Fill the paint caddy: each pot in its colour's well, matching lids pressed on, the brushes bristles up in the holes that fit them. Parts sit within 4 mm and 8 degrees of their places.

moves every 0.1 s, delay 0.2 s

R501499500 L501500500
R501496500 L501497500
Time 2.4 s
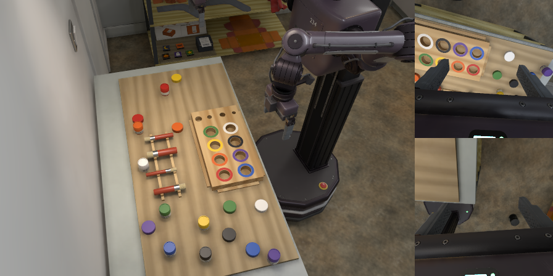C552 R485749608500600500463500593110e548658646 L550729439500600500537500407110e626650440

R502490500e498490498 L501490500e498490500
R502482500e498482499 L502481500e498481500
R501476500e498477499 L502476500e498477500
R502476500e498477498 L502476500e498478501
R501478500e498478498 L501479500e497479500
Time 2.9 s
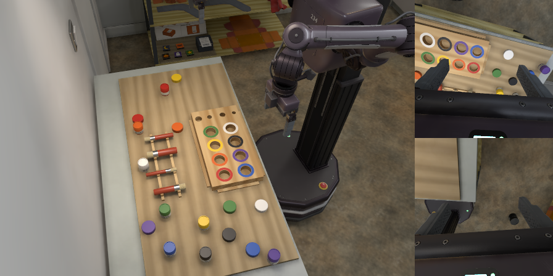C552 R485744608500600500463500593110e548654646 L550723439500600500537500407110e626646440

R501484500e497482499 L501485500e497482499
hold
hold
hold
hold
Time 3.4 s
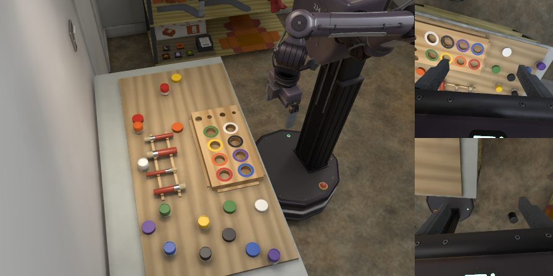C552 R485736608500600500463500593110e547645646 L550716439500600500537500407110e626636440

hold
B500501500
B503507499
B508517496
B514530494
B518541492
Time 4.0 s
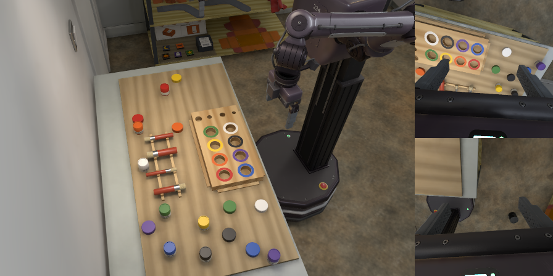C552 R485736608500600500463500593110e548645645 L550715439500600500537500407110e626637439

B522549491
R502498497 B525554489
B526556489
B525554489
B522550490
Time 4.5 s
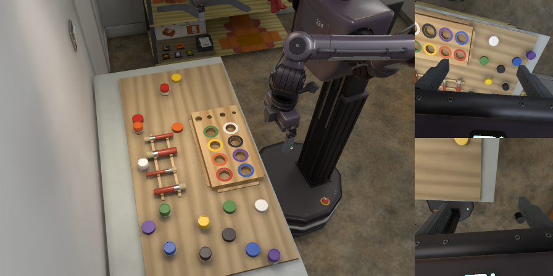C552 R486736589500600500465500594110e549645622 L546716418500600500535500406110e621637414

B519543491
B516534493
B511523495
B505511498
hold
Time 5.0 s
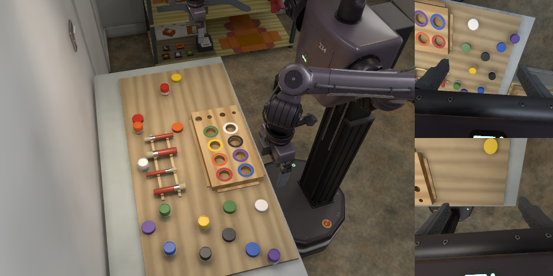C552 R486735562500600501469499595110e551645597 L539716389500600500531500405110e615637385

hold
hold
hold
hold
hold
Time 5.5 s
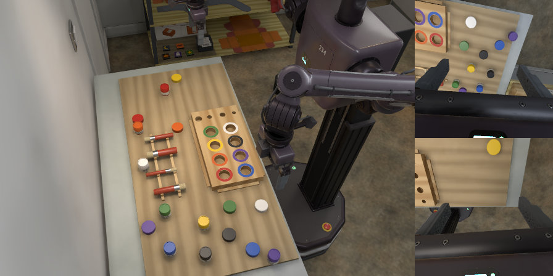C552 R486736561500600500469500595110e551645594 L539715388500600500530500405110e614637383

hold
hold
L502498502
L502499501
L501500499
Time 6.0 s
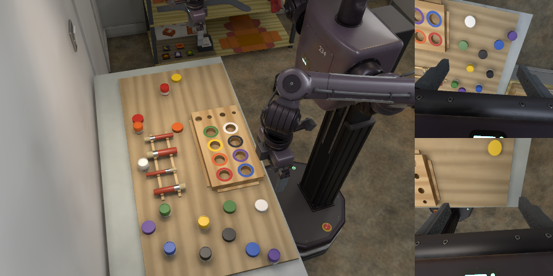C552 R486736560500600500469500595110e551645594 L538716387500600500530500405110e614637382

L501500496500499501500
L503499493501498501500
L505497491501497502500
L506497487502496503500e509503498
L507497484502495503500e512504497
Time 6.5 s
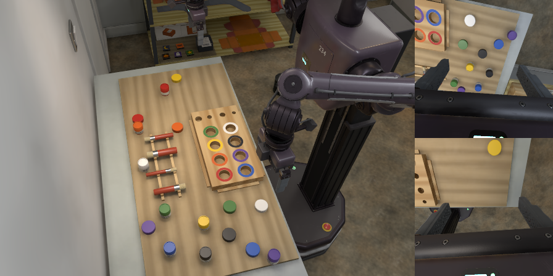C552 R486736561500600500469500595110e551645594 L538715386499600501532501405110e615637382

L509497481503494504500e514506495
L510498479503493505500e517508494
L511500477504492505500e518511493
L512502476505492505500e519514492
L513504477506492506500e520516492
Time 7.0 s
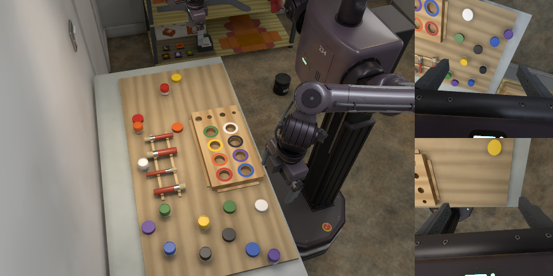C552 R486736561500600500469500595110e551645594 L542714377492600505541508409110e624641379

L514507478506492506500e521519491
L514511479507492506500e520522490
L512515482509493506500e518525490
L510519485509494506500
L508523490509495506500
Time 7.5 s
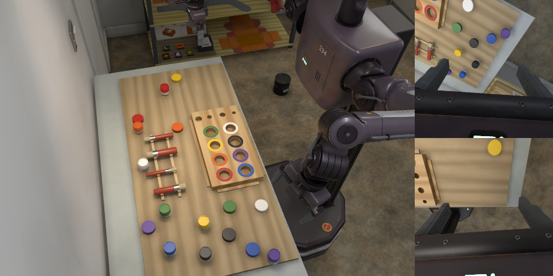C552 R486736561500600500469500595110e551645594 L548717364480597515553524418110e636651374

L504526495510496506500e511534489
L500528500511498505500e504535488
L495530506511500505500e498536488
L490532512510501504500e494538488
L485532517510503504500e489538488
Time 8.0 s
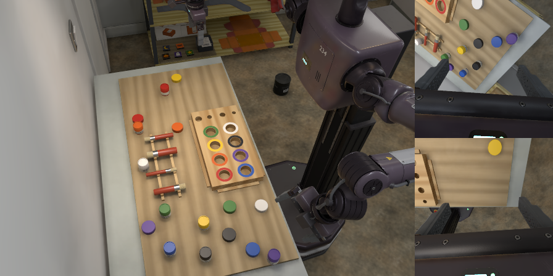C552 R486736560500600500469500595110e551645594 L551731359467589531555545430110e643669369

L482531522509505503500e482535489
L479529527507507502500e476532489
L476526531506509502500e473529491
L474522533505510502500e469524492
L475520534503511501500e466518493
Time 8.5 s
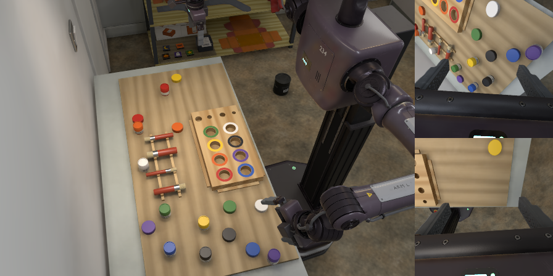C552 R486736560500600500469500595110e551645594 L542748369465580549547560435110e636687363

L475517534500513501500e463512496
L477514532498514500500e460506498
L479512529496513499500e459501499
L481509525494513500500e461496500
L483507519492513500500e463490503
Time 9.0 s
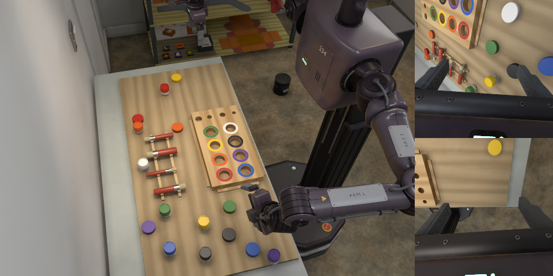C552 R486736560500600500469500595110e551645594 L528759386477577559530564429110e617696360

L485505513490512499500e462485503
L488503508489511499500e467482505
L489501502488511499500e468480508
L490498496487510499500e471476509
L491496491487509500500e475476510
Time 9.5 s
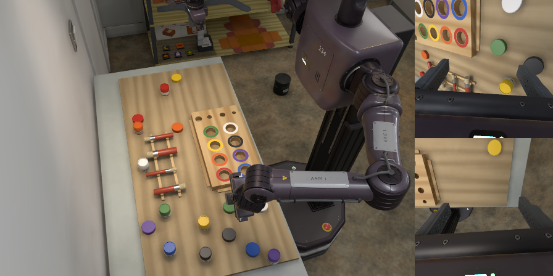C552 R486736561500600500469500595110e551645594 L518763396491586550512551415110e598690361

L492494487487507500500e478476511
L493492484486506499500e480475512
L494490482486505500500e483477512
L495489481487504500500e486478512
L496488481489504500500e488479512
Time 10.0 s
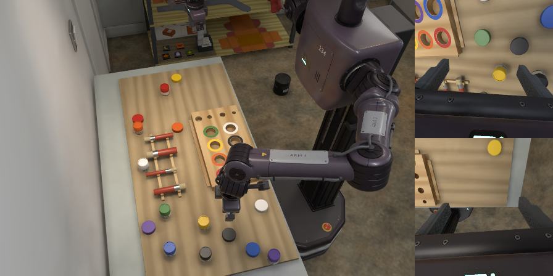C552 R486736561500600500469500595110e551645594 L512761390499596528498528404110e586676367

L496487481490503500500e490482511
L497488483491502500500e491485510
L499489485492501500500e493487509
L499491488494501500500e494491507
L500493491496501500500e495493506
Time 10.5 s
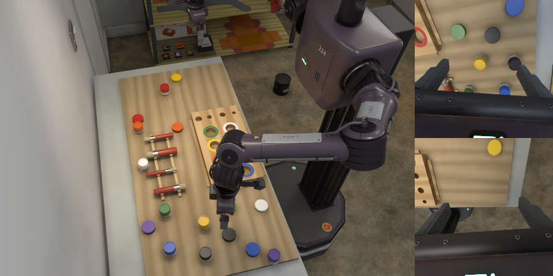C552 R486736561500600500469500595110e551645594 L509755380500600507492507401110e582666372

L501495495497501500500
L501497498
hold
hold
hold
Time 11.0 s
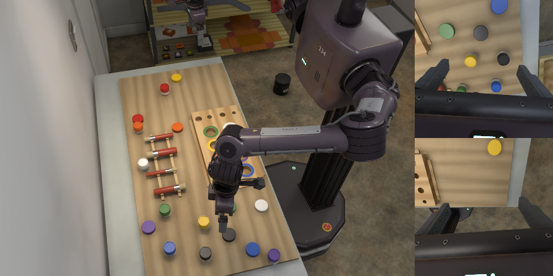C552 R486736561500600500469500595110e551645594 L509752376500600500490500400110e581662374

hold
hold
L502499500
L503499500
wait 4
R501499502
R501499504499501501500
R500499506497503501500
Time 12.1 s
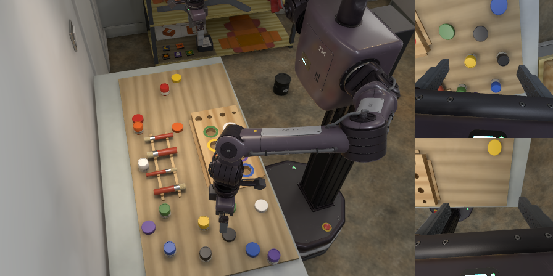C552 R486736561500600500469500595110e551645594 L509752376500600500490500400110e581662374

R500500508496504501500
R500500510496504501500
R500501512495504501500
R500502512494504502500
R500503512493505502500
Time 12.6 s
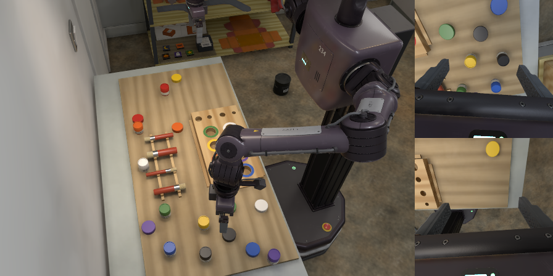C552 R485736564498600495474504597110e554648598 L509752376500600500490500400110e581662374

R500505511492505501500
R500508510491505501500
R500510508491505501500
R500512505490504501500e505523513
R500515500489503501500e503528513
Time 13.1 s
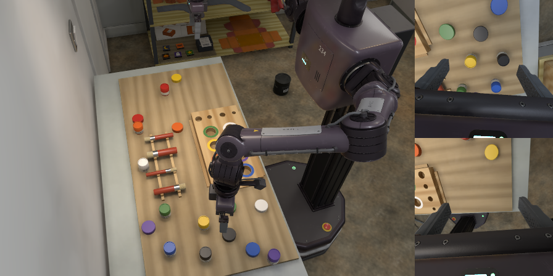C552 R484738570495598483482516597110e559657606 L509752376500600500490500400110e581662374

R500517495489502501500e501532512
R499518490489501500500e497534510
R497519484488499500500e492536507
R496520479488497500500e488537504
R495520472489496500500e485534501
